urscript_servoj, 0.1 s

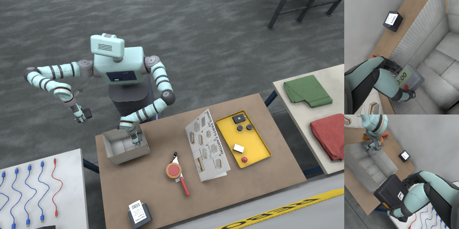R joints 121 87 -81 119 134 -92 66, 422 -204 403, -16 -7 -98, 91 37 -18, 56, tips 12 4 104, 18 73 105, 4 73 105. L joints 101 42 -87 94 108 -101 119, 519 77 187, -30 6 -95, -92 -27 28, 44, tips 13 -10 105, 18 -66 105, 4 -67 105. Torso joints 236. Base. Camera 974 313 1480, -43 1 -90, 7 100 -2
servoj([2.1102, 1.5142, -1.4061, 2.0806, 2.3315, -1.6019, 1.1548]) # right
rq_move(77) # right
set_thumb([0.012, 0.004, 0.104]) # right
set_index([0.018, 0.073, 0.105]) # right
set_middle([0.004, 0.073, 0.105]) # right
servoj([1.7573, 0.7244, -1.5260, 1.6448, 1.8923, -1.7697, 2.0847]) # left
rq_move(115) # left
set_thumb([0.013, -0.010, 0.105]) # left
set_index([0.018, -0.066, 0.105]) # left
set_middle([0.004, -0.067, 0.105]) # left
set_torso([0.236])
set_base([0.000, 0.000, 0.0000])

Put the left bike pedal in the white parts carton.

servoj([2.1111, 1.5142, -1.4059, 2.0801, 2.3331, -1.6032, 1.1553]) # right
rq_move(123) # right
set_thumb([0.014, 0.036, 0.099]) # right
set_index([0.017, 0.052, 0.102]) # right
set_middle([0.004, 0.061, 0.104]) # right
servoj([1.6680, 0.6856, -1.5522, 1.6276, 1.7673, -1.7004, 2.0882]) # left
rq_move(163) # left
set_thumb([0.015, -0.041, 0.097]) # left
set_index([0.017, -0.046, 0.100]) # left
set_middle([0.004, -0.055, 0.102]) # left
